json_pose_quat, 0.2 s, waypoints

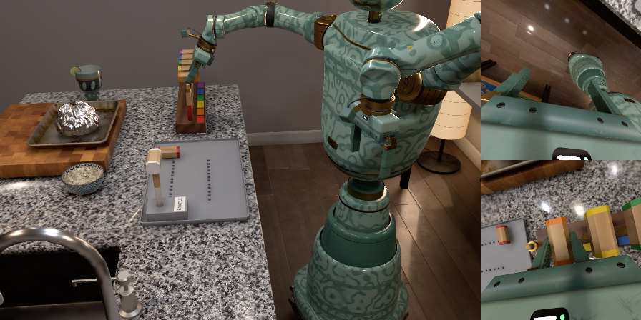R 495 -442 189, 49 -15 -86, -27 -96 1, 34. L 294 404 272, 0 0 -100, 0 -100 0, 110. Base. Camera 870 1189 837, -28 -81 -52, -94 34 -2
{"right": {"position": [0.495, -0.442, 0.189], "rotation": [0.039, 0.954, -0.133, 0.264], "gripper": 0.034}, "left": {"position": [0.294, 0.404, 0.272], "rotation": [0.001, 1.000, 0.000, 0.000], "gripper": 0.110}, "base": [0.000, 0.000, 0.000]}

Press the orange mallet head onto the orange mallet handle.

{"right": {"position": [0.496, -0.444, 0.184], "rotation": [0.037, 0.957, -0.133, 0.254], "gripper": 0.000}, "left": {"position": [0.297, 0.402, 0.273], "rotation": [0.000, 1.000, 0.000, -0.001]}}
